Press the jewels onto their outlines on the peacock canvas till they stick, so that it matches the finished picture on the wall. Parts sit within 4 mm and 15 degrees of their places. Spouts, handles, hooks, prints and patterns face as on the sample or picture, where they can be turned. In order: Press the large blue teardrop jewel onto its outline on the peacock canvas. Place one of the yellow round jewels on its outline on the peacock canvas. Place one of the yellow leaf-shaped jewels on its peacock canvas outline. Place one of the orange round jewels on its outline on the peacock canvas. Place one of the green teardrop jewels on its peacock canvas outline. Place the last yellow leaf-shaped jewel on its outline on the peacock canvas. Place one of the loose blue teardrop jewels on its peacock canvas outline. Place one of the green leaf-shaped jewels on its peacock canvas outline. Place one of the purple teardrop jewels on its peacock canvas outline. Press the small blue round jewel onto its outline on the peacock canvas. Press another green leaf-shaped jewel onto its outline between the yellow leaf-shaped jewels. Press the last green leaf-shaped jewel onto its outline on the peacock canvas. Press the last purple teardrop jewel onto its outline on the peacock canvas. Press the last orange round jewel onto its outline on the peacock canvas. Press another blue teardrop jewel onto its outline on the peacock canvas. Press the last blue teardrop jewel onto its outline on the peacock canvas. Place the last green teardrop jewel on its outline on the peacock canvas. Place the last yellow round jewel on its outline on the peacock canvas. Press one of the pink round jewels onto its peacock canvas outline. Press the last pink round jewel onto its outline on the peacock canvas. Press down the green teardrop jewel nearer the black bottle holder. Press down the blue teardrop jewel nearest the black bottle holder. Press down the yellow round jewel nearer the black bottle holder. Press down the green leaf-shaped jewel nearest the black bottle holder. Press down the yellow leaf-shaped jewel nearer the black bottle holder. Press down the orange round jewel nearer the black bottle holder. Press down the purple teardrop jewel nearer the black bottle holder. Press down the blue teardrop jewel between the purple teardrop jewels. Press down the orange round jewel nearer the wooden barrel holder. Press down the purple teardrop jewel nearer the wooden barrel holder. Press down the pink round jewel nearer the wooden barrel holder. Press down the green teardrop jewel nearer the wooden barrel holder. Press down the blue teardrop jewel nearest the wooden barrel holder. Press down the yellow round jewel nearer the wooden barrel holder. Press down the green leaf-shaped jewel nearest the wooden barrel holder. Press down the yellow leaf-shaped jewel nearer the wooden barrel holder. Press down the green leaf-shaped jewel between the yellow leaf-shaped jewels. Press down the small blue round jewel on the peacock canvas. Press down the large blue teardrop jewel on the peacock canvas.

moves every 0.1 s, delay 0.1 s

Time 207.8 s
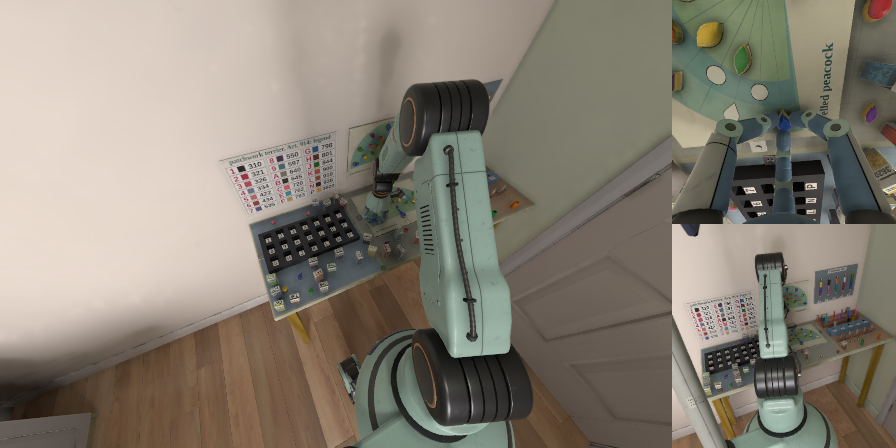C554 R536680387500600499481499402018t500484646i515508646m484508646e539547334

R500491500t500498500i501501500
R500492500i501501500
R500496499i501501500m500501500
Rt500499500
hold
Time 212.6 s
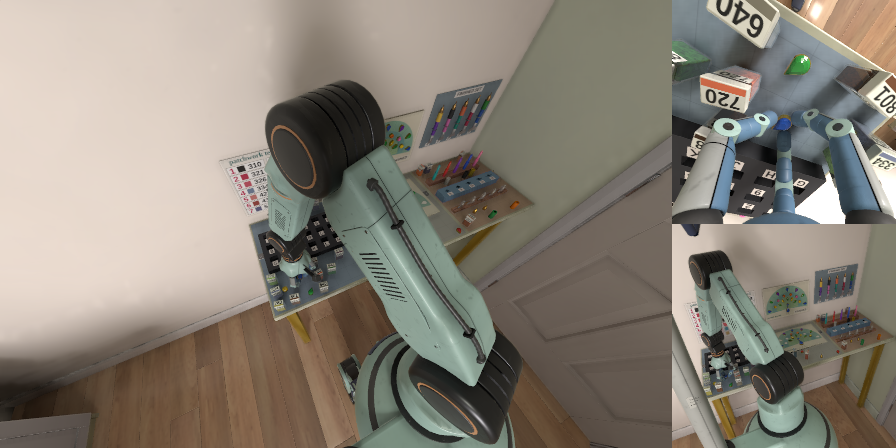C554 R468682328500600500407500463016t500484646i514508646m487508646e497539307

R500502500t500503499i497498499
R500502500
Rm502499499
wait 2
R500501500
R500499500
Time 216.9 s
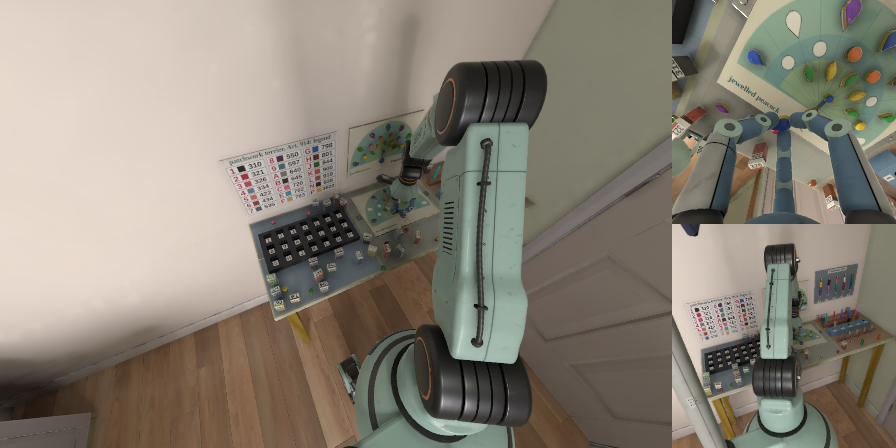C554 R560666391500600499590500544015t500484646i513508646m487508646e552542331

R535500523500533499500
R535501524500533499500
R535503524500533500500
R535505523501533500500
R533507522501532499500
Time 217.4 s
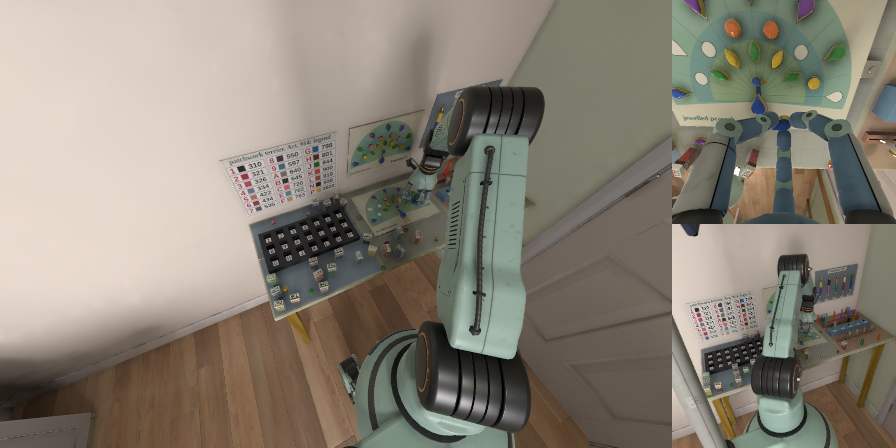C554 R582667406499600500597500476015t500484646i513508646m487508646e562553337

R530510521500529499500
R523513516500522500500
R517516511501516500500
R510514506501510500500
R504511503
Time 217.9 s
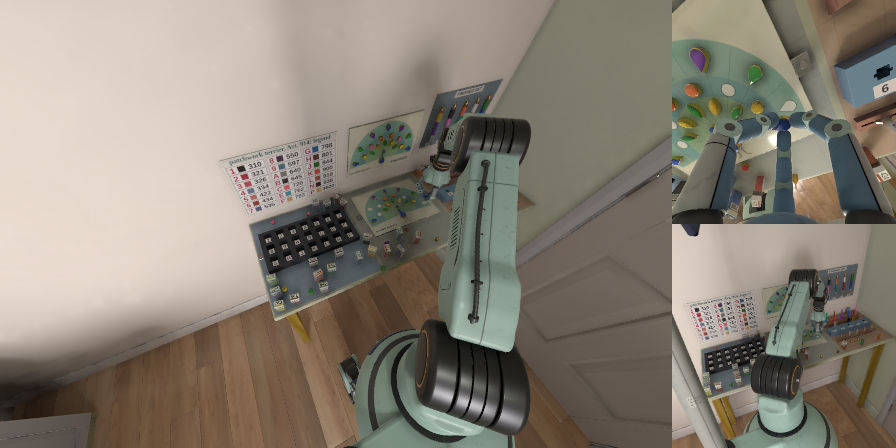C554 R593674413499600500581500442015t500484646i513508646m487508646e569567342

R501506501
R500503500500500499500i498498500m503500500
hold
hold
hold
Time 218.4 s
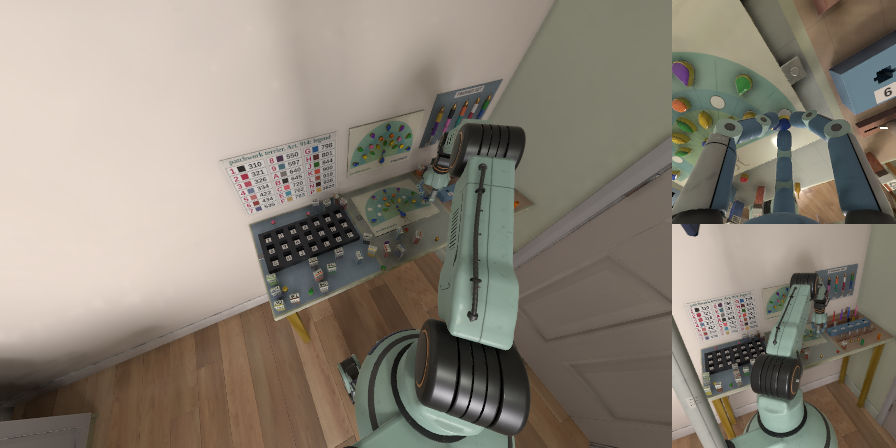C554 R594676414500600500580500441015t500485646i514508647m487508647e569568343

R501501500500490500500
R502503501500482500500
R501508501500487500500
R500511500
R500510500500499500500i497499498m502498498
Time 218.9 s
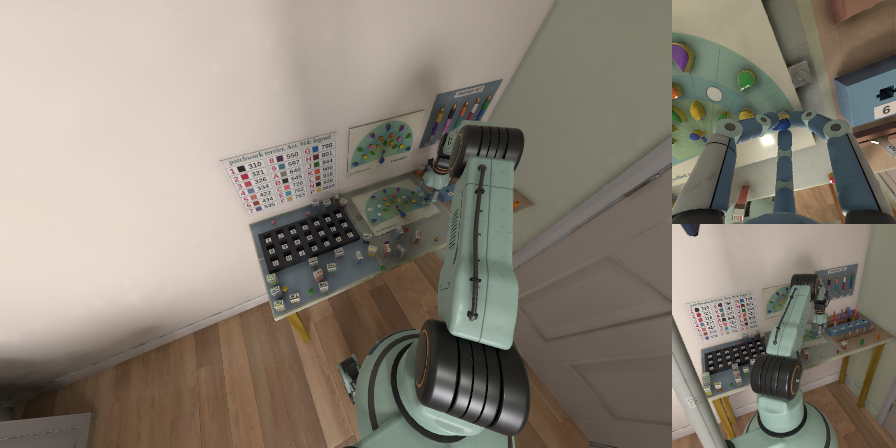C554 R594679414500600500590500455013t500485646i513507646m488508647e570570344

R500507500t500502500i497499499m502497499
Rt500502500i499499500m502498499
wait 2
R500502500t500501499
R500501500t500501500m501500500
R500500500t500499500i501501500m499501500
Rt500497500i503502500m497502500
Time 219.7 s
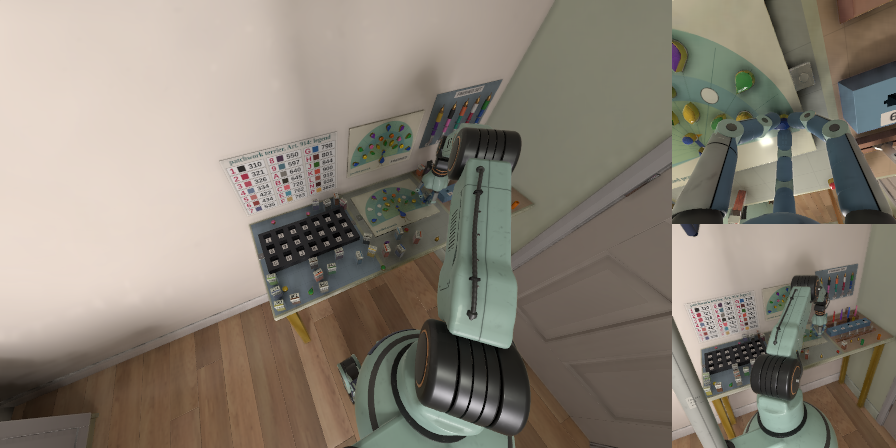C554 R594680414500600500590500456013t500485646i512507646m488508646e570571344

R500496500t500496500i503502500
R500491500t500497500
R500491499t500498500
Ri501501500m498500500
R500498501t500499500
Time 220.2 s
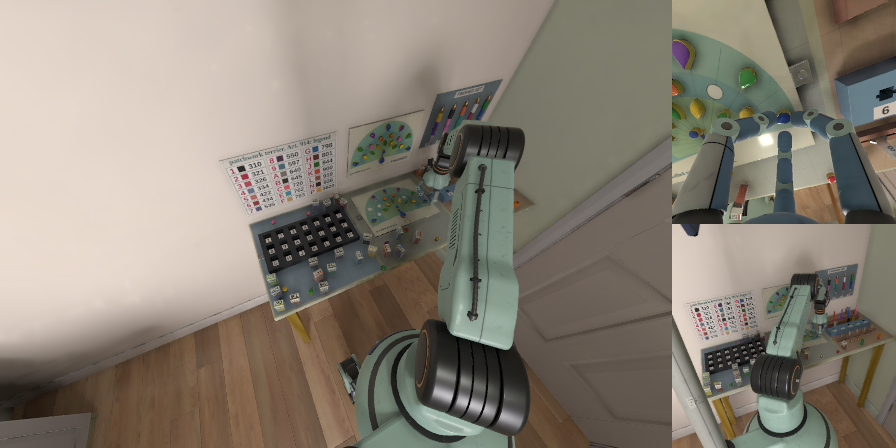C554 R594677414500600500590500456020t500482646i515509646m485509646e570569343

R500499501
Ri501500501m499500501
hold
R500499500t500498500i502501500m498501500
R499494499
R496487497500498500500i501501500
R488481490500493500500
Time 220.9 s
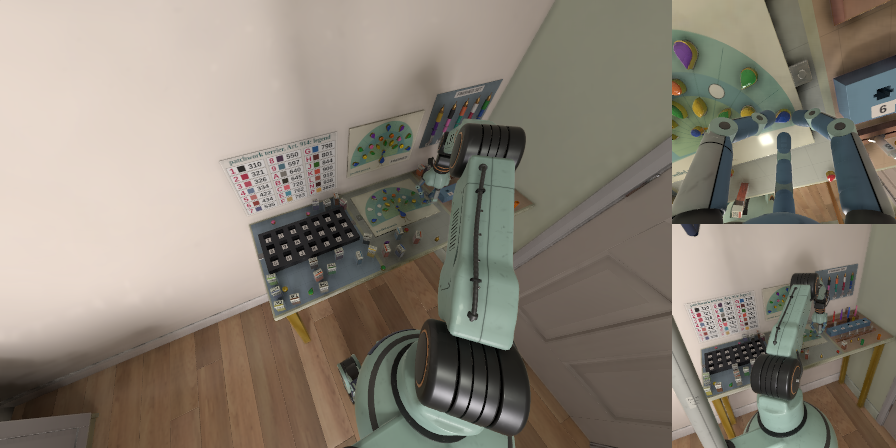C554 R594675414500600500590500456024t500480646i517510646m482510646e569566342

R479478482500488500500
R470481475500483500500
R463488469500480500500
R460493466499478501500
R460496466499477501500
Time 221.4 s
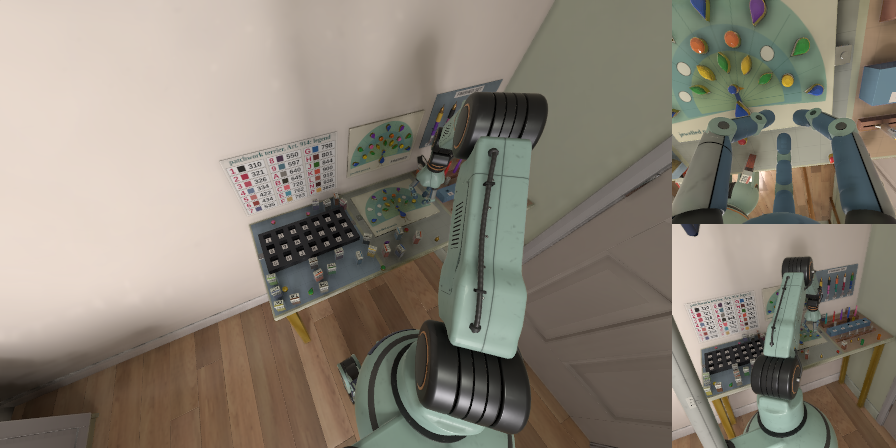C554 R579665401500600501599500484025t500479646i518510647m482510646e559546333

R460499466499477500500
R460500467499478500500
R459500467500477500500
R459500466500477500500
R460500466499477501500
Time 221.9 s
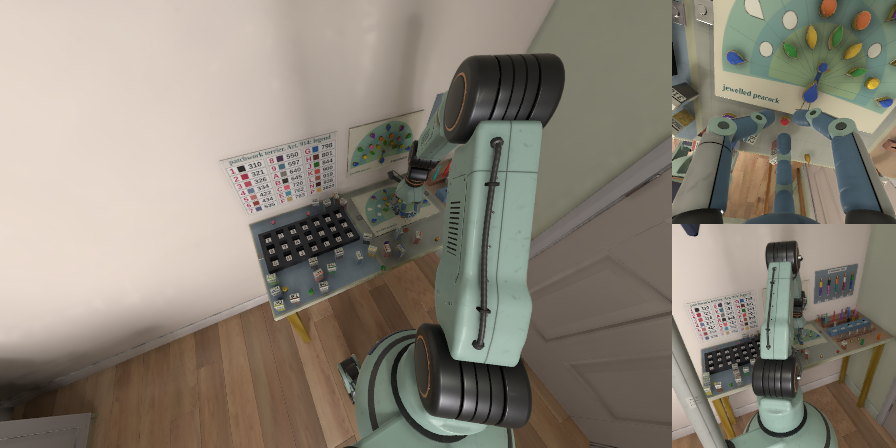C554 R556665382501600501596499528025t500479646i518510647m482510646e547534324

R460500467499477501500
R460500467499478500500
R460500466499478500500
R459500466499477501500
R460500467500477501500
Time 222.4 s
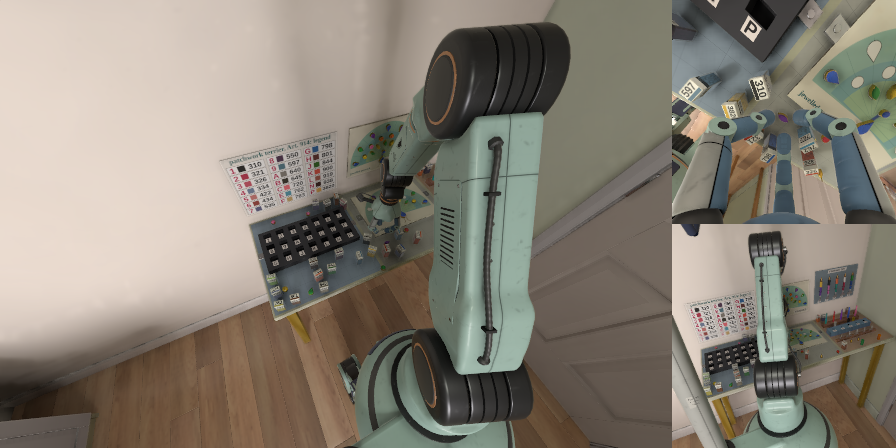C554 R534665363500600500575500566025t500479646i518510647m482510646e536527315

R460501466500477500500
R460501467499478500500
R459500467499478501500
R460500467499478501500
R461500467500477500500
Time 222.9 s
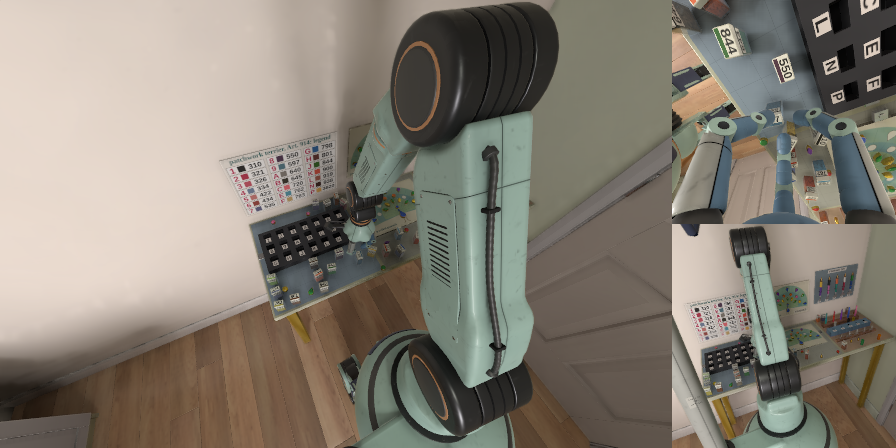C554 R512665344500600500539500592025t500479646i518510647m482510646e525523306

R460500467500477501500
R459500466499478501500
R461501468499478500500
R463503470499479500500
R465504471499480501500
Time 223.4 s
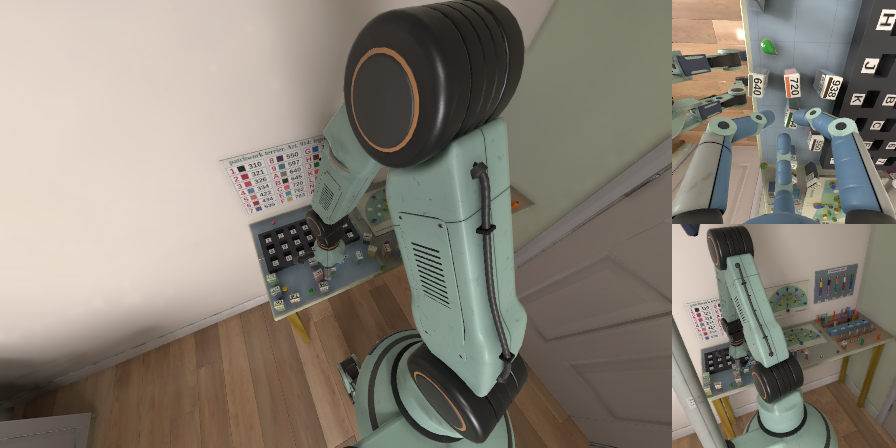C554 R488665323501600500493500600025t500479646i518510647m482510646e514523298

R471505476500484501500
R478507482500488501500
R486507489499493501500
R493506495499496500500
R497504498
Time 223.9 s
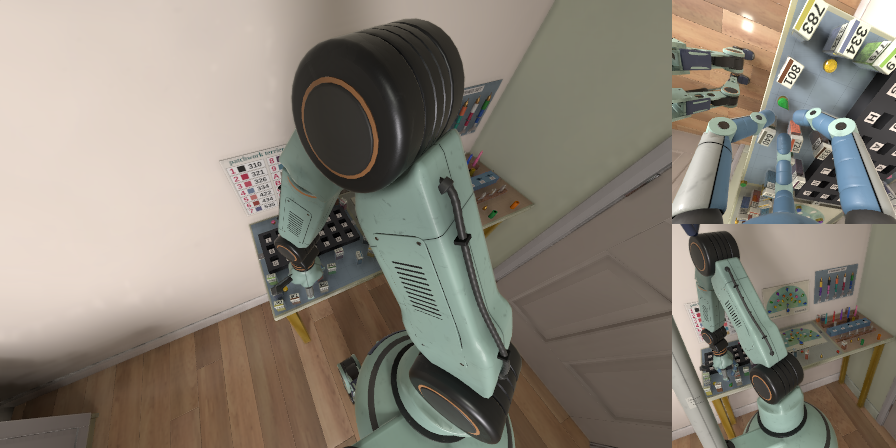C554 R478668314501600500472500596025t500479646i518510647m482510646e507525296

hold
R500500500500500501500
hold
hold
hold
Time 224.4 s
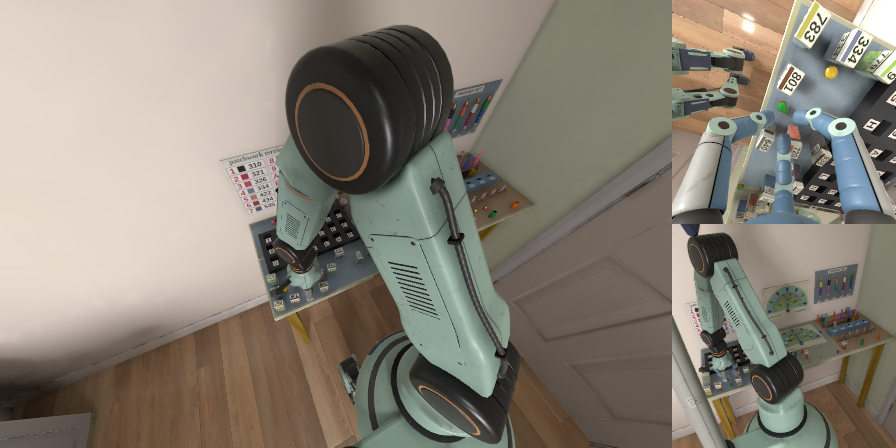C554 R478669314500600500472500596025t500479646i518510647m482510646e507525296

R500501500501497497500t500504500i496497500m508495500
R499503500503494494500
R499505500504490490500t500504500i495497500m504498500
R499506500505486486500t500504500i495497500m503498500
R498508500505486486500t500504500i496498500m502499500
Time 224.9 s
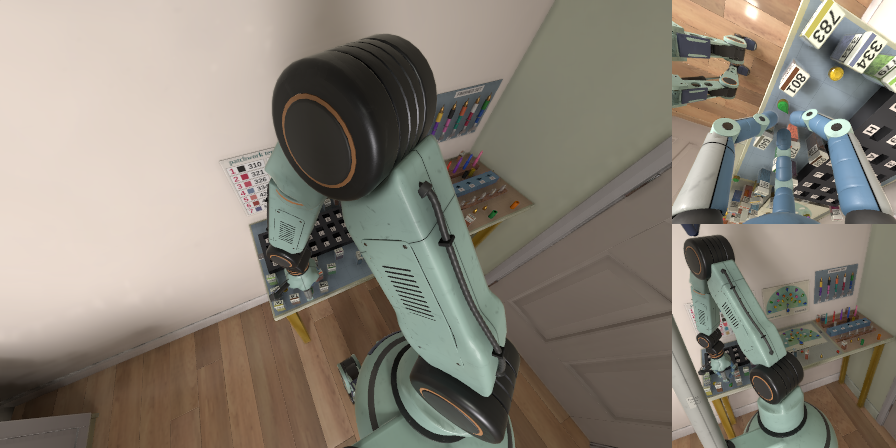C554 R478670314511599505461500592014t500484646i513507647m488507646e500528295

R499510500504488487500t500504500
R500513500502492491500t500505498i492496496m507496496
R500515500501495495500t500501500i499499499m501500500
R500514500t500505498i493496496m507496497
R500513500t500508496i489494494m511494494
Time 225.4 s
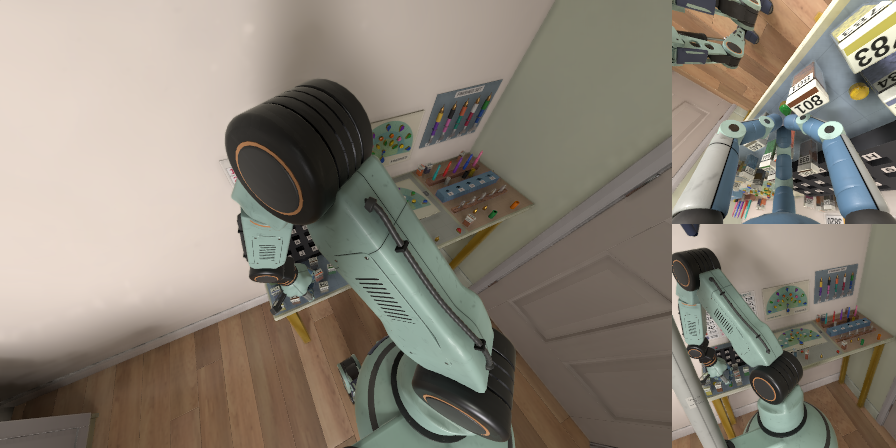C554 R478677314527595513446503584003t500489646i508504645m492504645e491536295

R500511500t500499501i503502501m497501501
R500508500i504503502m496503502
R500505500
hold
Rt500497502m497503503
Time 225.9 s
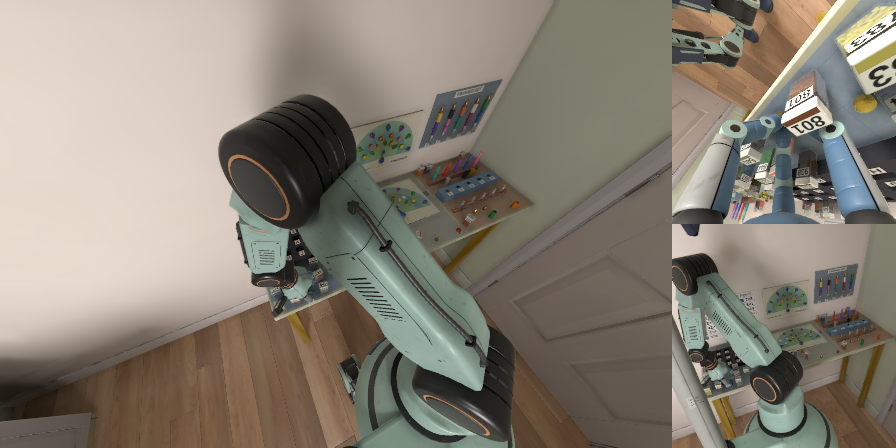C554 R478680315527595513446503584004t500490645i510506646m492504645e489538296

Rm496504503
R500505501
R499504504499496500500t500496502m495505503
R497502508498493499500m495505504
R497502510497492499500t500497502
R497502509498493500500
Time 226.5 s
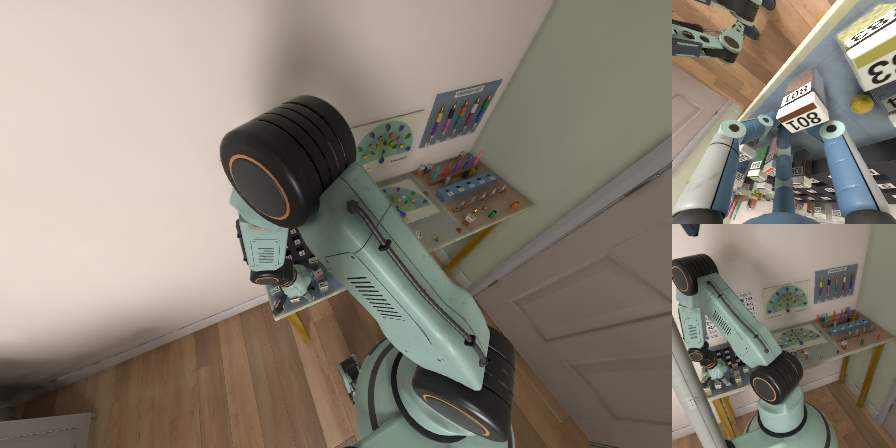C554 R477681317527595513439506579010t500486648i510506646m488508648e489539298

R498501504499496500500t500501500m501499499
R499500501m502498498
Rt500502498m502498498
Rt500502499
R500498500t500495500i505503501m496502500
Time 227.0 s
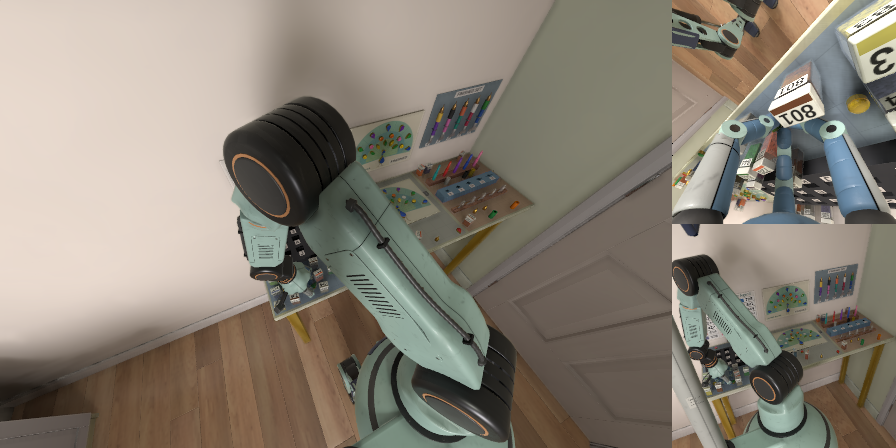C554 R476681318526596513436507577008t500488647i510506646m489506647e489539298

R500493500t500490500i509505500m492504500
R500486500
R501478500i505503500m495503500
R501474499t500499500
R501478499500504502500
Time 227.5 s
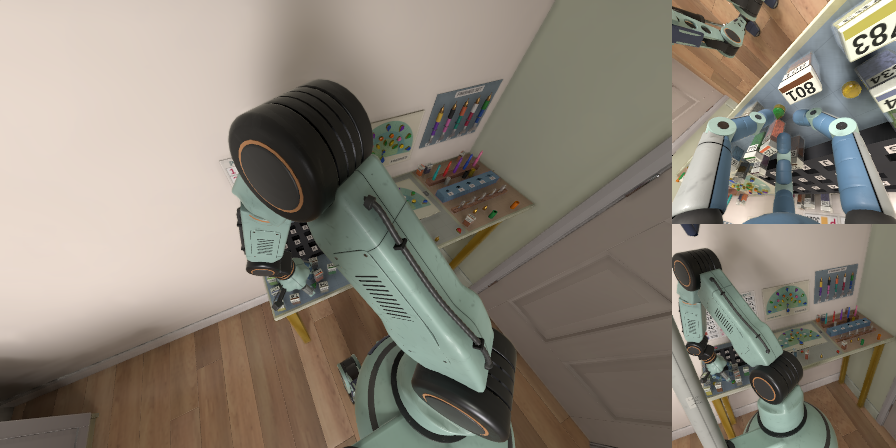C554 R476671318526596513437506577027t500478647i518510646m482511647e495532295

R500484500501509504500
R501489501501517507500
R502493500501524510500
R503497500500529512500
R503501500500531512500
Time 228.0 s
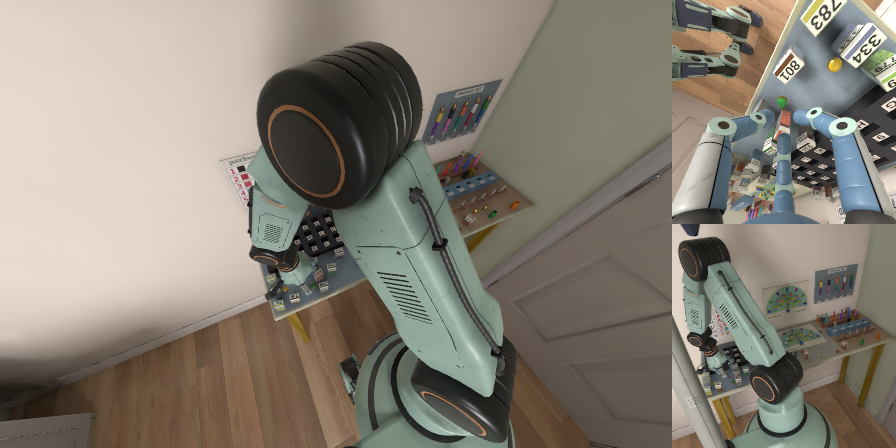C554 R477666318514599507468498595027t500479647i518511646m481511647e503526294

R502506500499530511500
R501511500498527510500
R501516501498520507500
R501520501498513504500
R501518500499507502500
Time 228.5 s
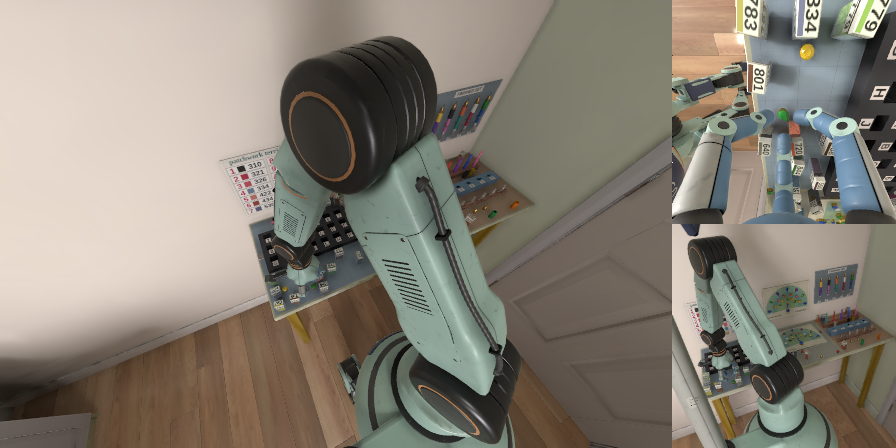C554 R477673318501600500512500599027t500479647i518511646m481511647e504529300

R500512500
R500506499
hold
R500501500
hold
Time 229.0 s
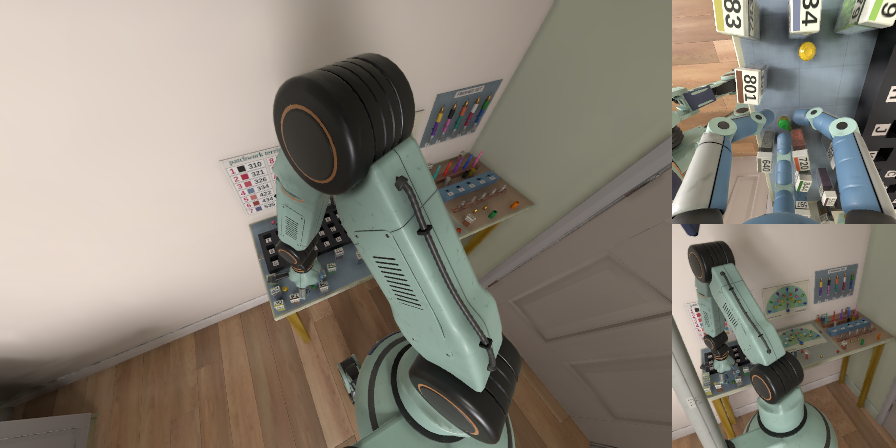C554 R477677318500600500514500599027t500479647i518511646m481511647e502531302

R500500500
hold
R501500500500501500500t500499500
R504499502500503500500
R508500503500505500500
R508507503500506500500
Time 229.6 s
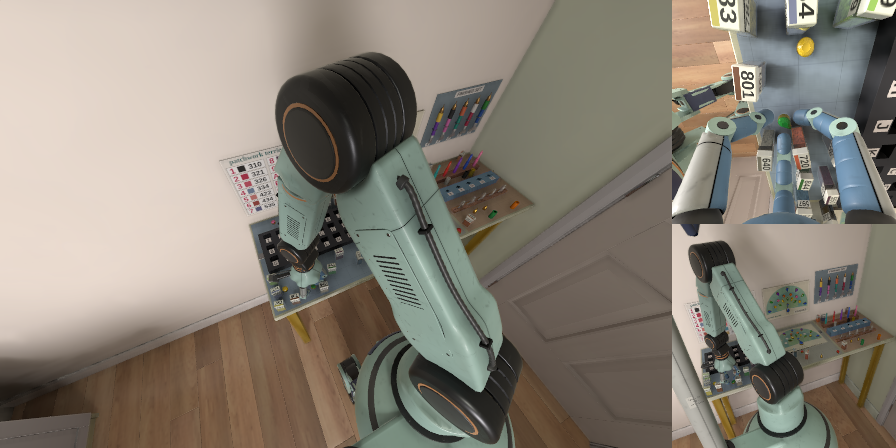C554 R479677319500600500519500598027t500478647i518511646m481511647e503531302

R506514503500505500500
R503513502
R501509501
R501506500
R500504500
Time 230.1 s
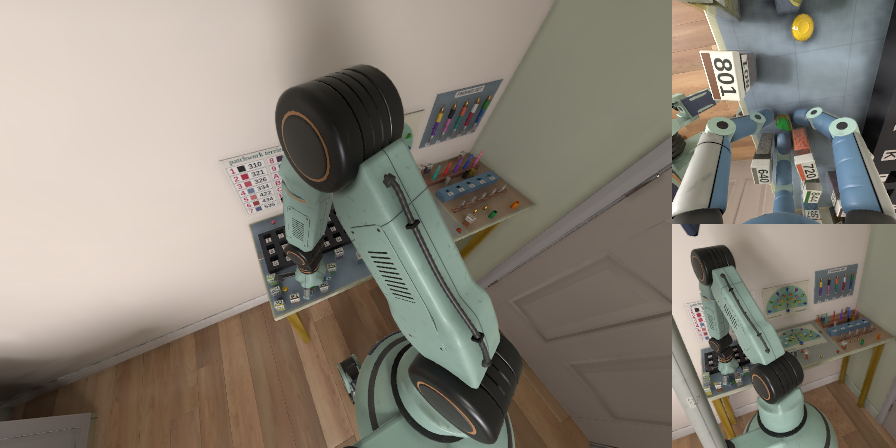C554 R481682320500600500522500597027t500478646i518511646m481511646e501535306

Rm499500500
Ri501501500
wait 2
R498502500t500504501i497498501m503498501
R495501499
Rt500505500i497497500m504497500
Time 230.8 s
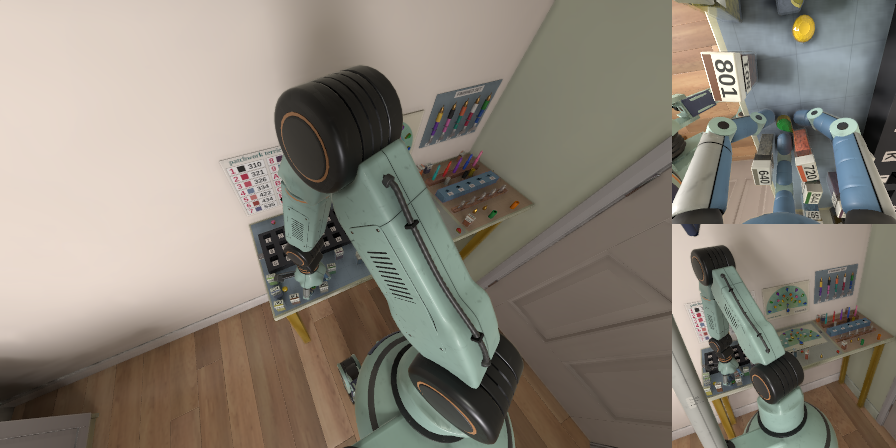C554 R480682319500600500522500597024t500481647i517510647m482511647e500535305

Rt500505500i495497500m505497500
Rt500502499i498499499m503498499
Rt500503498i496498498m504497498
R499503500t500503499i497498498m505497498
hold
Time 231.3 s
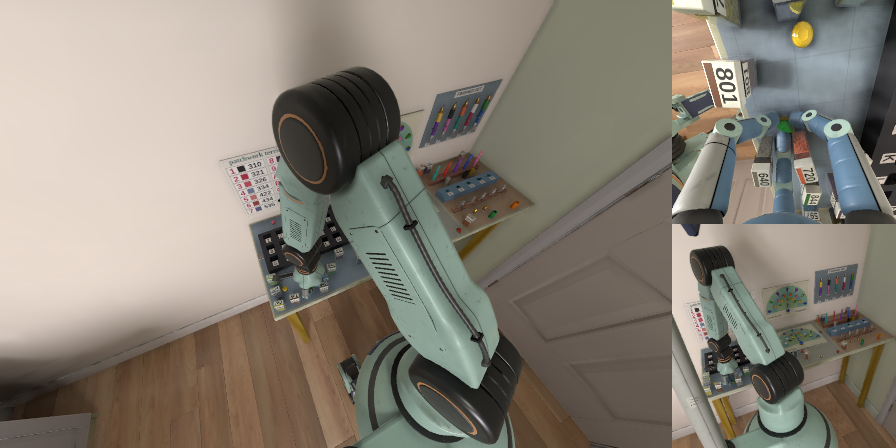C554 R479682319501600500522500598015t500485646i513508646m485509646e500535305

hold
hold
hold
R500501500
R500500500
R500498500
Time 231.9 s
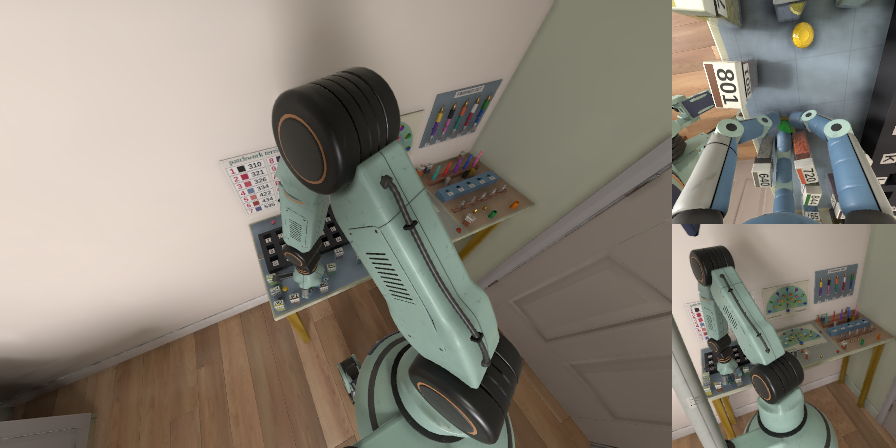C554 R479682319500600500522500597015t500486646i513508646m485509646e500535305

R500497500i497499499m503498499
R500497500
R500498500
R500499500
hold
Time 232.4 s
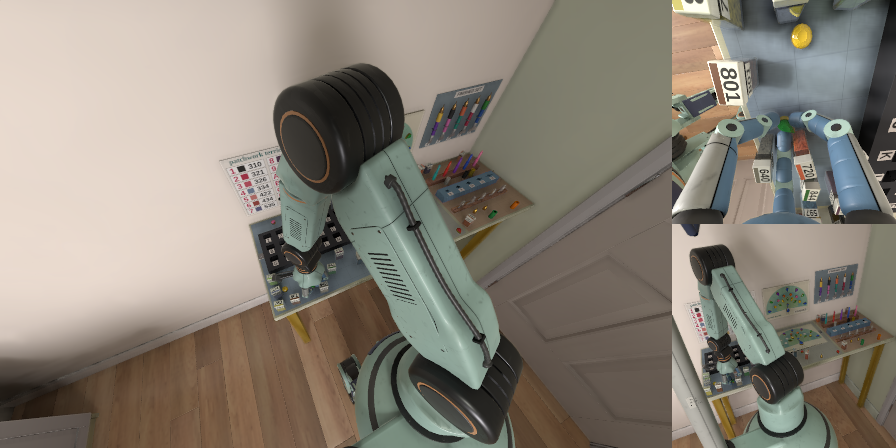C554 R479681319500600500522500598015t500486647i513508646m485509647e501534305

hold
R500492500
R500483500
R501471501500501500500
R503463504499502500500
R508468511499505500500
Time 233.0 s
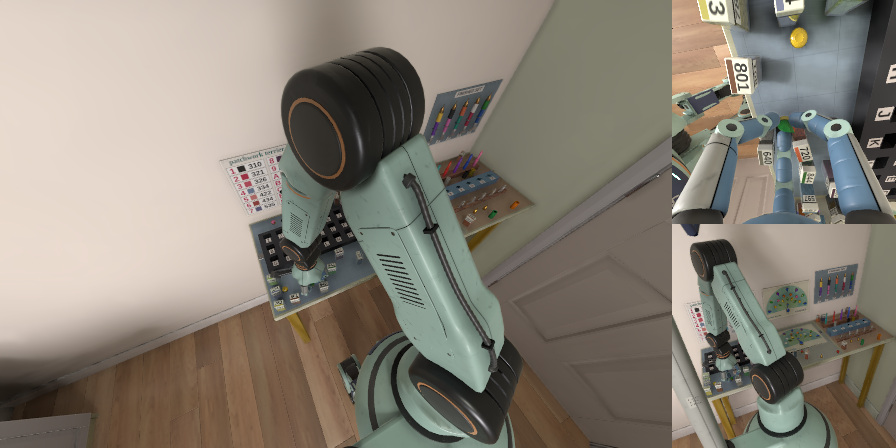C554 R480669320500600500524500597015t500486647i513508646m485509647e508526299

R514479520500508500500
R521490532500513500500
R527498541500517500500
R531500547500519500500
R533500549500519499500
